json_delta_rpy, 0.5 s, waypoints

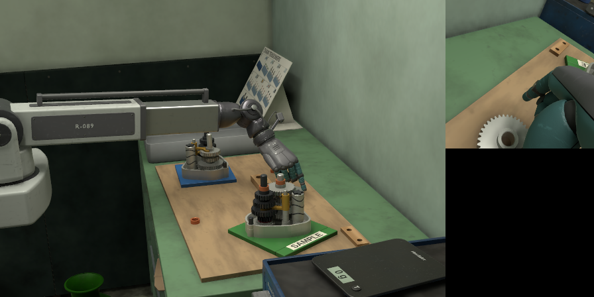R 809 20 52, 28 13 -95, 31 -95 -3, 58, tips 15 -6 122, 15 99 120, 6 36 86, -8 31 78, -18 32 70. Base. Camera 305 -1556 695, 18 93 -31, 98 -20 -4

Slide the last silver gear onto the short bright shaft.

{"arm": {"position": {"x": -1.0, "y": 1.6, "z": -29.5}, "thumb": {"thumb_x": -0.3, "thumb_y": 0.4, "thumb_z": 0.0}, "index": {"index_x": 0.0, "index_y": 0.0, "index_z": 0.2}, "middle": {"middle_x": -0.2, "middle_y": -0.1, "middle_z": -0.7}, "ring": {"ring_x": 0.0, "ring_y": -0.1, "ring_z": -0.2}, "little": {"little_x": 0.5, "little_y": -0.6, "little_z": 0.0}}, "base": {"forward": 0.1, "left": -0.1, "turn_left": 0.0}}
